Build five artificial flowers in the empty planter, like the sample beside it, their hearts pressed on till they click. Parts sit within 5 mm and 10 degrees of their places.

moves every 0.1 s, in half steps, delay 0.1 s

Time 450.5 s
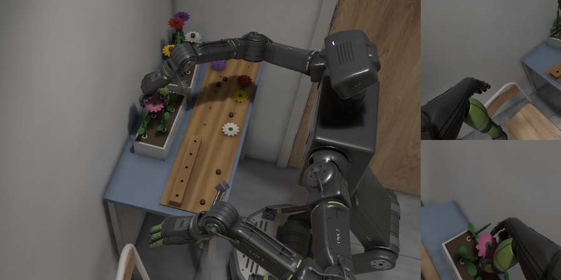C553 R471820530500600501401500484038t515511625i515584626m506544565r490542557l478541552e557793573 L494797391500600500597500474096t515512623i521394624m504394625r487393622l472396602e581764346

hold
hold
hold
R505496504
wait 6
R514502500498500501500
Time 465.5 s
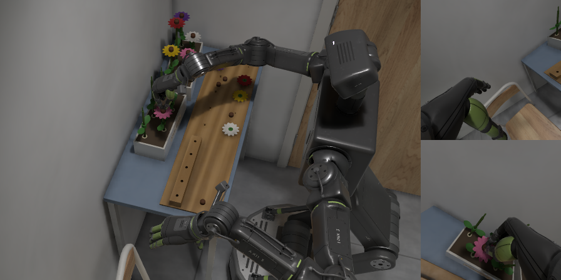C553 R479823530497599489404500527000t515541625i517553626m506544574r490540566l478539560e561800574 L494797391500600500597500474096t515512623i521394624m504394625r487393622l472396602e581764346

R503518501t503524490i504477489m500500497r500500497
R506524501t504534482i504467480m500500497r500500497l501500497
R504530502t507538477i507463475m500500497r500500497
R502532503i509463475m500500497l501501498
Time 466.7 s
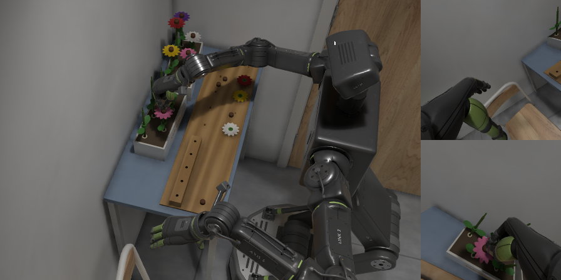C553 R479824530496599489404499527000t512543624i517551625m506545565r490541558l479540553e561801574 L495797390500600500597500474096t515512623i521394624m504394625r487393622l472396602e581764346

R507488507t503484501i499516500m500500506l500499503
R509486506t502484501i498516501m500500506l501498504
R508490505i498512501m500500502r500500502l501498503
Rm500500502r500500502
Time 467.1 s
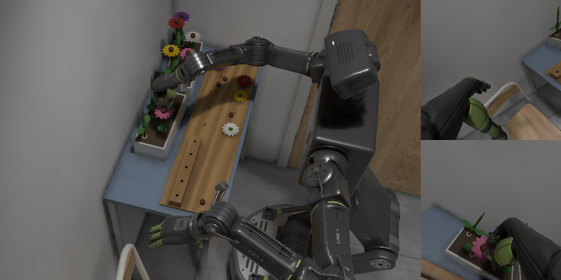C553 R480822531497599489404500527008t515531624i516564625m506544572r490540562l478539556e561800575 L494797391500600500597500474096t515512623i521394624m504394625r487393622l472396602e581764346

Rt500498500r500500502l500500502
Rr500500502
Rr500500502l500501501
Rr500500502
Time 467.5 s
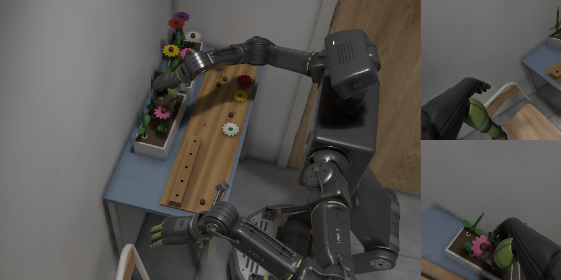C553 R480822531497599489404500527015t515526625i515568626m506544574r490540564l478538559e561800575 L494797391500600500597500474096t515512623i521394624m504394625r487393622l472396602e581764346

hold
hold
hold
hold
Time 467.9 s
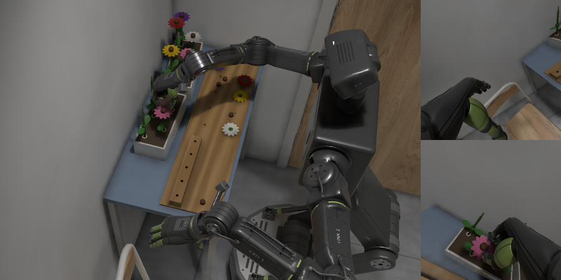C553 R480822531497599489404500527015t515526625i515568626m506544574r490540566l478539559e561800575 L494797391500600500597500474096t515512623i521394624m504394625r487393622l472396602e581764346

hold
hold
R497510499
R492520495502498499500t500506500i500494500
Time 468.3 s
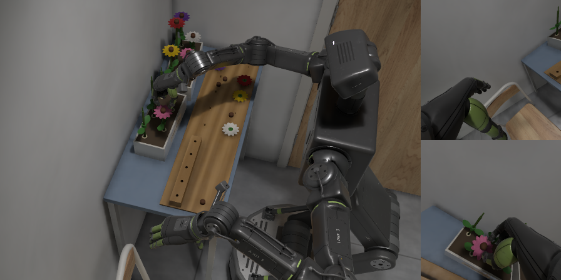C553 R480822531497599489404500527015t515526625i515568626m506544574r490540566l478539559e561800575 L494797391500600500597500474096t515512623i521394624m504394625r487393622l472396602e581764346

R497520495
R501512497500500500500t500506500i501494500
R503506501t500505500i501494500
Rt499500500
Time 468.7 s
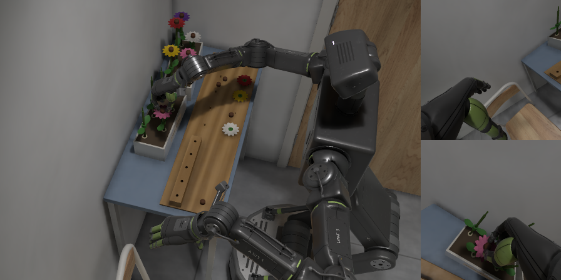C553 R479826530498599490404500526007t515531625i516562626m506544574r490540566l478539559e561802574 L494797390500600500597500474096t515512623i521394624m504394625r487393622l472396602e581764346

Rt500503499i500496499m500500499r500500499
Rm500500498r500500498l501500498
R503496501i500498499m500500497r500500497
R503492501
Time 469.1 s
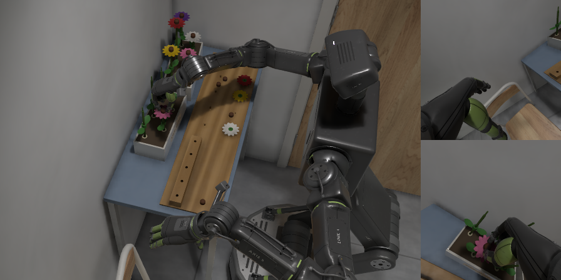C553 R479826530498599490404500527007t515531625i515561626m506544573r490540565l479539558e561802574 L494797391500600500597500474096t515512623i521394624m504394625r487393622l472396602e581764346

R504490500
R506490501
hold
Rr500501499l500501499
